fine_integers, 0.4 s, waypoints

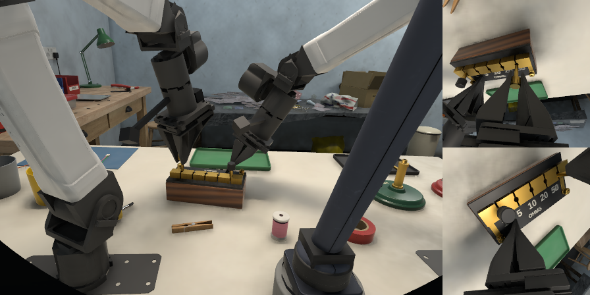R 278 86 60, 8 50 -86, 40 78 49, 0. L 265 189 90, 25 -22 -94, 67 74 1, 15. Camera -230 129 294, 94 -5 -34, -4 -100 2
27822,8591,5989,-6446,-29355,-8193,0,26547,18860,9023,10097,26298,-1652,1479

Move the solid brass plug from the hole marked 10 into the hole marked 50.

27824,8581,6010,-6445,-29353,-8192,0,26211,19019,8783,10184,26474,-1643,479
